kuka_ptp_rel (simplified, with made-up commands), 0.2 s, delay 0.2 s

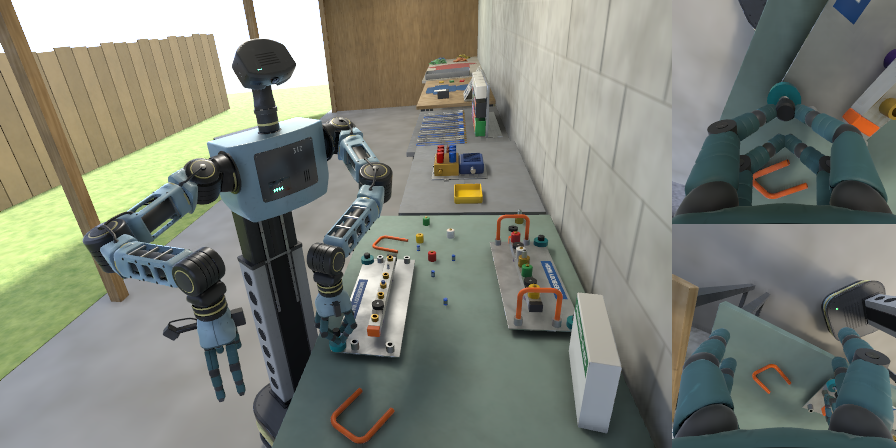R joints 52 73 -51 97 -99 93 45, 459 -417 1030, 0 1 -100, -91 42 0, 112, tips 18 -65 131, 19 65 131, -19 65 131, -19 -65 131. L joints 73 -14 -97 57 -103 78 139, 430 -133 912, 0 0 -100, 40 92 0, 14, tips 19 16 130, 19 -14 130, -19 -4 128, -19 6 128. Torso joints 795. Base. Camera 1120 -601 1607, -73 54 -43, 63 76 -12

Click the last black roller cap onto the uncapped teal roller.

L: PTP_REL {A1 -0.59, A2 -0.32, A3 -0.36, A4 -0.87, A5 -0.22, A6 -0.57, A7 -0.36}
L: GRIP(0.0)
